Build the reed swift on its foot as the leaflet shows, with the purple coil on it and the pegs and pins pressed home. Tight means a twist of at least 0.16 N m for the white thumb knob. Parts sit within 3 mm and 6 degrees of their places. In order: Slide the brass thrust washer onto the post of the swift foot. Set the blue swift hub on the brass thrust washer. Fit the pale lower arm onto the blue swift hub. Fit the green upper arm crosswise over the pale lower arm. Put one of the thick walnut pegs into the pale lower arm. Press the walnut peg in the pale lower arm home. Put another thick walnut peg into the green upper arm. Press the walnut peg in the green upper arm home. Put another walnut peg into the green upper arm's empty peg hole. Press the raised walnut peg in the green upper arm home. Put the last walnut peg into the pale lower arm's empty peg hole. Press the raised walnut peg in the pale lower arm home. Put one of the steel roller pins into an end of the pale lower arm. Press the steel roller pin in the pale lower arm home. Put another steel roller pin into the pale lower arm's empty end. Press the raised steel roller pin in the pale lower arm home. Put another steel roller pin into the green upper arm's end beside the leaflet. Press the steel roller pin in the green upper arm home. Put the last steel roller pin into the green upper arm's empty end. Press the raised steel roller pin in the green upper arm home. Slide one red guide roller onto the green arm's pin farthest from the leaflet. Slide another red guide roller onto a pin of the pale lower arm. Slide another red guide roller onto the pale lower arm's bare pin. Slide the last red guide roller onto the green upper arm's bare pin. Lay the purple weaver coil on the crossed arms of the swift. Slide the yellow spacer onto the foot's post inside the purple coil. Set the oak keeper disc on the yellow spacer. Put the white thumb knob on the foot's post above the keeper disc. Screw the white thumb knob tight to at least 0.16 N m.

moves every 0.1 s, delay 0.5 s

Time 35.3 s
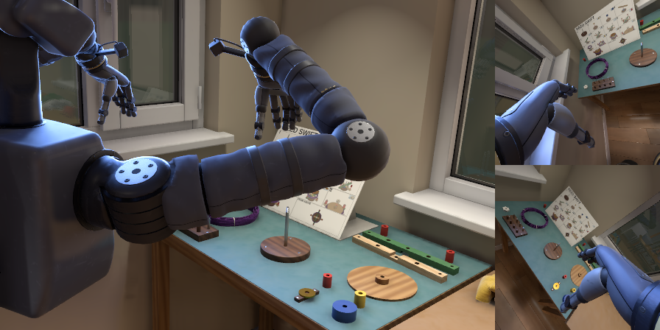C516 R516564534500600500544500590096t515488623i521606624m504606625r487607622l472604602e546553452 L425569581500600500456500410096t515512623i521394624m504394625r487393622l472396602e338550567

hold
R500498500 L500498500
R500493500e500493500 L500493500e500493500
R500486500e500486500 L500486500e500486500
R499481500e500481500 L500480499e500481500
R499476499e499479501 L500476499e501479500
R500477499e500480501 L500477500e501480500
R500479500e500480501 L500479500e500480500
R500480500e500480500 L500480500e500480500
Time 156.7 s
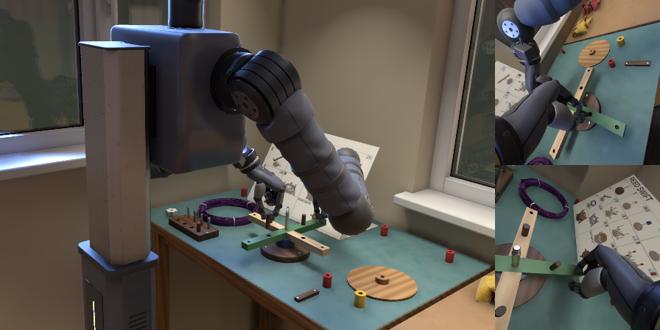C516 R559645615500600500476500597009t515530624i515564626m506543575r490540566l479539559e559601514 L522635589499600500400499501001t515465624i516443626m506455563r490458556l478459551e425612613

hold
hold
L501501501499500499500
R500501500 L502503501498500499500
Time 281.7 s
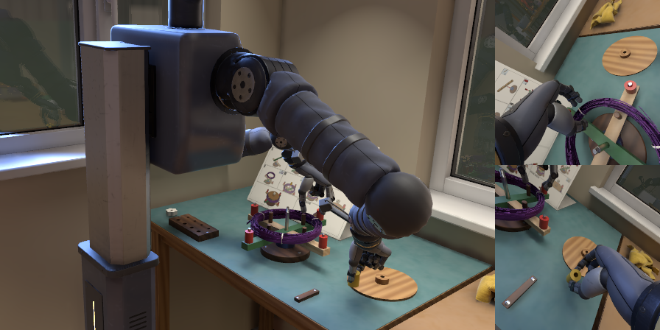C516 R569647539482598512557500582010t515529624i515564625m507545563r490542556l478542551e560569439 L550633604494600500401494485036t514479625i523427626m507428626r490460566l479461560e456603629

R480478544500487500500 L455503526501483500500
R480480544500487500500 L454504526501483500500e455485504
R480482543500487501500 L454505525501482500500e455481504
R480483542500487500500 L455506524501482500500
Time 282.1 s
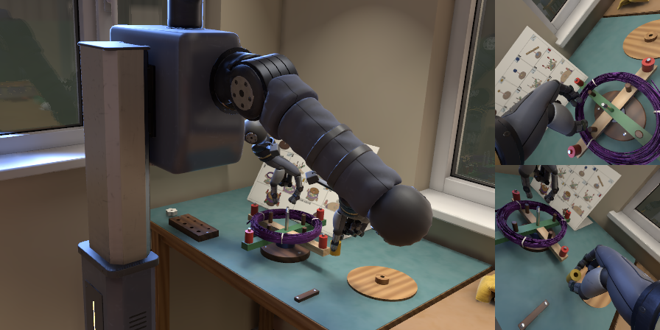C516 R560636556481598508539501592010t516529624i515564625m507545563r490542556l478542551e564578450 L530631615496600500408496460036t514479625i523427626m507428626r490460566l479461560e436603631

R481486539501488500500 L456506524501483500500
R484491533501490500500 L455507525501483500500
R488498525500493500500 L455507525500483499500
R493503516500495500500 L455508525501483499500
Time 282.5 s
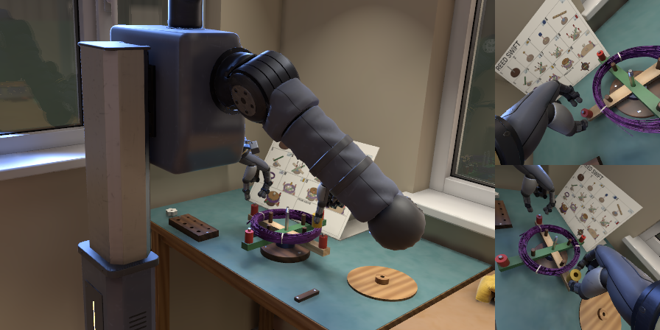C516 R550626575479598503520501598010t516529624i515564625m507545563r490542556l478542551e569589471 L510633625496600499422497437036t514479625i523427626m507428626r490460566l479461560e415599632

R496505508 L456509524501482500500e472464504
R499503502501499500500 L456510524501482500500
L457512524501483500500
L458514522500483500500
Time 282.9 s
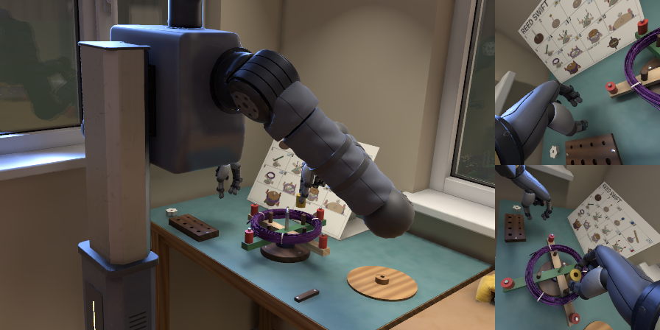C516 R542621590478598500503501600010t516529624i515564625m507545563r490542556l478542551e571592492 L492635635497600500439498420036t514479625i523427626m507428626r490460566l479461560e396588632

L464516520500485500500
L472518516501487500500
L481517510501491500500
L492515504501496500500
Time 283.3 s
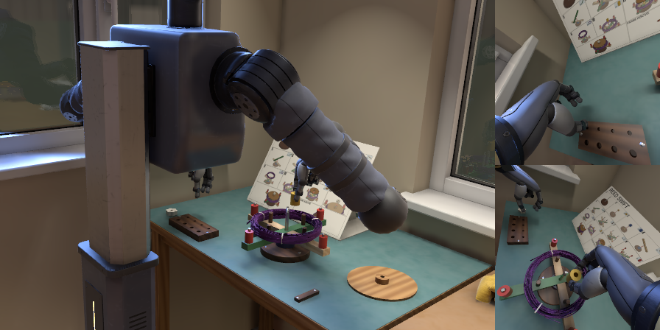C516 R539622596479598498497501600010t516529624i515564625m507545563r490542556l478542551e570593497 L470639647499600500466500406036t514479625i523427626m507428626r490460566l479461560e383571633

L498511500500498500500
hold
hold
hold
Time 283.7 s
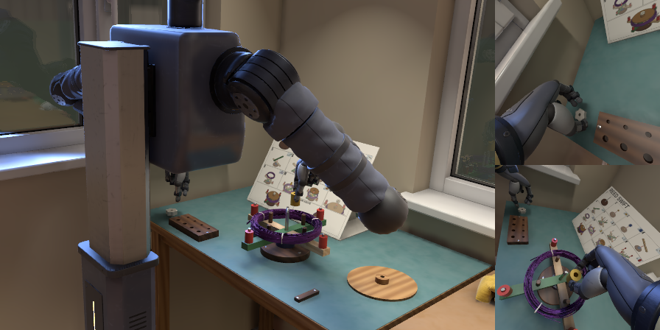C516 R539622596479598499497501600010t516529624i515564625m507545563r490542556l478542551e570593497 L454646655500600500488500401036t514479625i523427626m507428626r490460566l479461560e378563632

hold
hold
R497499502
R494500505
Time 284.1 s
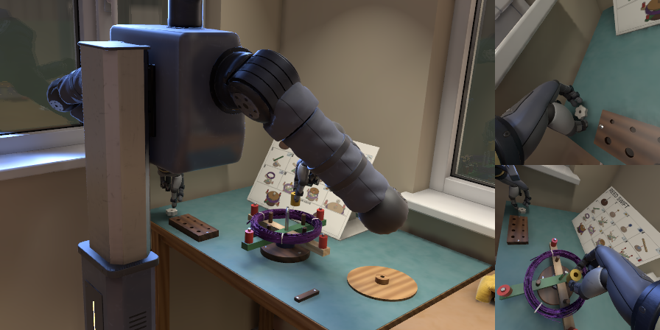C516 R539622596479598499497501600010t516529624i515564625m507545563r490542556l478542551e570593497 L451651656500600500493500400036t514479625i523427626m507428626r490460566l479461560e377566629

R491501508501500500500
R490502509
R492504506501500500500
R497506502
R499506500
R500505500
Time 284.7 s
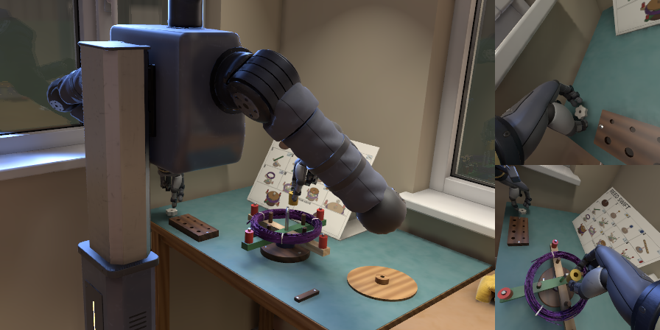C516 R538622597478598499497501600010t516529624i515564625m507545563r490542556l478542551e570594498 L451651656500600500493500400036t514479625i523427626m507428626r490460566l479461560e377566629

R500505500
R500506500
R500507499
R500507499
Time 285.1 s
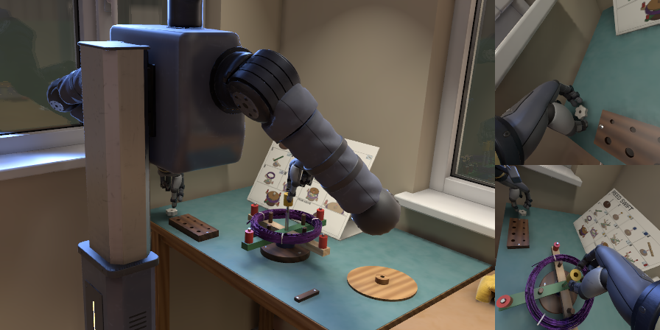C516 R535624600478598500497499600010t516529624i515564625m507545563r490542556l478542551e568595500 L451651656500600500493500400036t514479625i523427626m507428626r490460566l479461560e377566629

R500506500t500510497r500501500
R500506500
R500508500
R500510500
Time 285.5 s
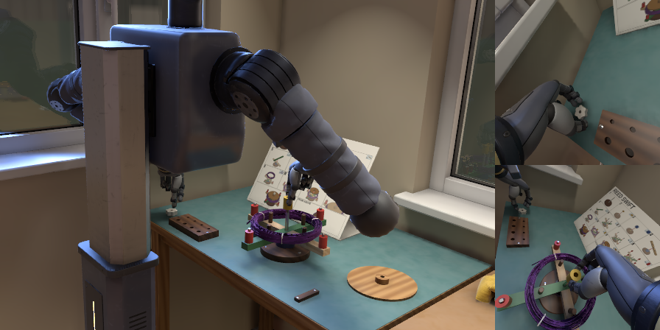C516 R535627600478598500497499600010t516529624i515564625m507545563r490542556l478542551e567596500 L451651656500600500493500400036t514479625i523427626m507428626r490460566l479461560e377566629

R500513500
R500517500
R500519499
R500518499
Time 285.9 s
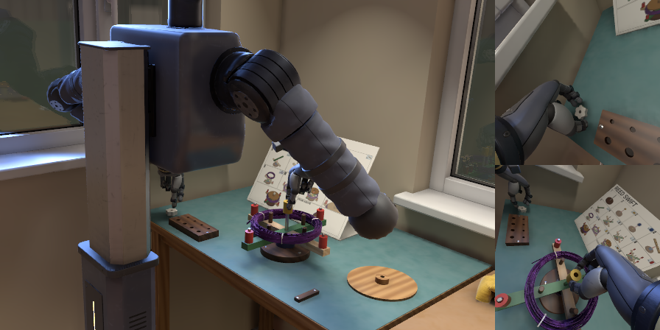C516 R535630600478598500497499600010t515530624i515564625m507545563r490543556l478542551e567597499 L451651656500600500493500400036t514479625i523427626m507428626r490460566l479461560e377566629

R500514500
R500510500
R500505500
hold
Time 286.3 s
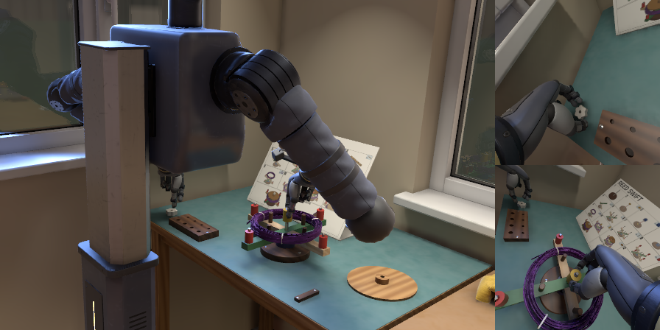C516 R535636600478598500497499600010t515530624i515564625m507545563r490543556l478542551e565598498 L451651656500600500493500400036t514479625i523427626m507428626r490460566l479461560e377566629

hold
hold
hold
Rt501505499i501495499
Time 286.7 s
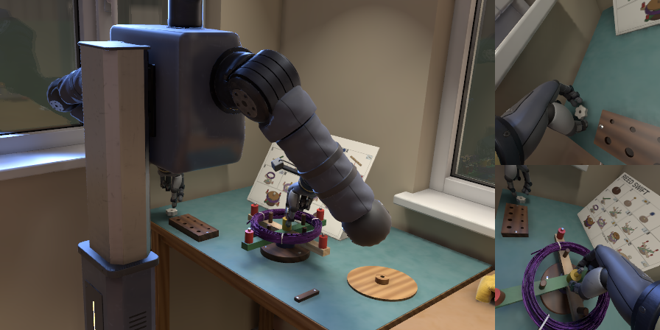C516 R535642600478598500497499600010t515530624i515564625m507545563r490543556l478542551e563600497 L451651656500600500493500400036t514479625i523427626m507428626r490460566l479461560e377566629

Rt499500500i500499500
R500501500t500498500i500501500
Rt500497500i500503500
Rt500497500i500504500
Rt500493500i500508500m500499503r500499502l500499501
Rt501490500i500510500m500499506r500500504l501497503
Rt501491500i500508500m500498507r500499504l501498505
Rm499499507
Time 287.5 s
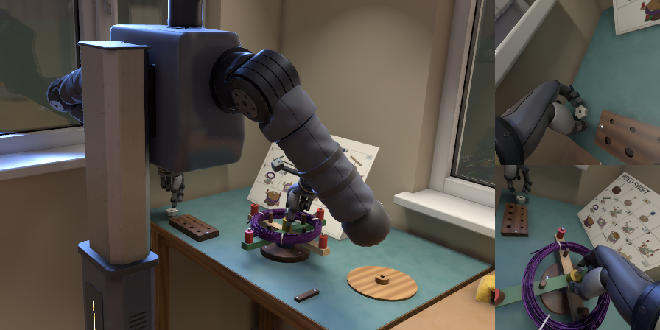C516 R535642600478598500497499600012t514528624i515565625m507545563r490543556l478542551e563600497 L451651656500600500493500400036t514479625i523427626m507428626r490460566l479461560e377566629

Ri500502500m499500505r500497504l500500502
Rr500498504l500500502
Rr500499505
Rm500500501r500500502l501500502
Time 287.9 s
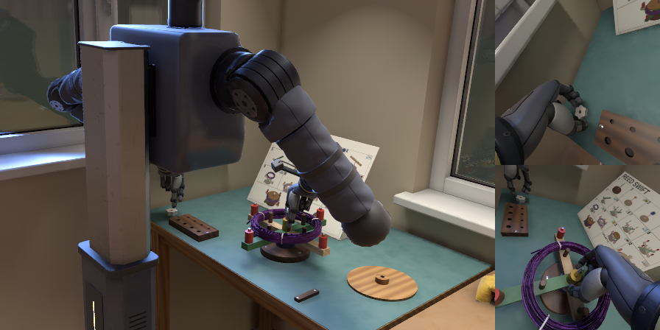C516 R535642600478598500497499600023t514521624i515573625m507544566r490542558l478540552e563600497 L451651656500600500493500400036t514479625i523427626m507428626r490460566l479461560e377566629

R500499500r500500502e504497500
Rl500500502e504497500
hold
R500497500
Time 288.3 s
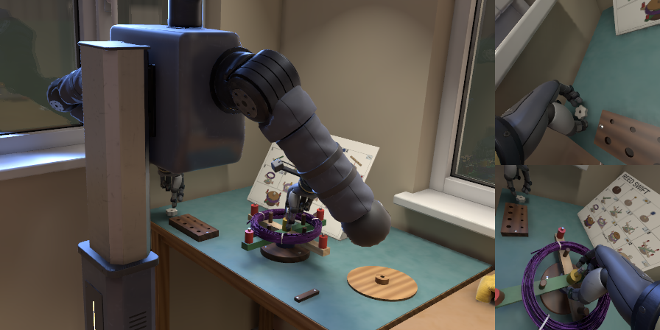C516 R535642600478598500497499600030t515516624i515578625m506544573r490540564l478539557e563600497 L451651656500600500493500400036t514479625i523427626m507428626r490460566l479461560e377566629

R500492500
R505486500
R514482500
R521480494500502499500
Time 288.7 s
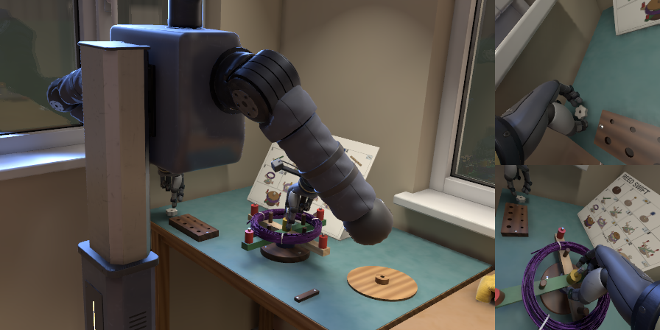C516 R535642600478598500497499600030t515516624i515578625m506543574r490540566l479539558e564599497 L451651656500600500493500400036t514479625i523427626m507428626r490460566l479461560e377566629

R526481484499507498500
R530487476498510497500
R534498470498511496500
R537506467499512496500
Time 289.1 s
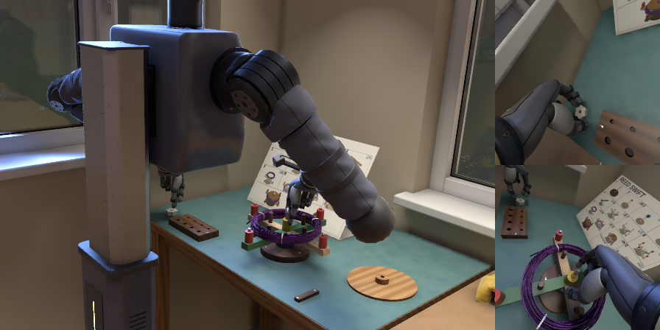C516 R537637600478598500497499600030t515516624i515578625m506543574r490540566l478539559e565598498 L451651656500600500493500400036t514479625i523427626m507428626r490460566l479461560e377566629

R538510467499513496500
R538512468498512496500
R537513469498512496500
R537515469498512496500
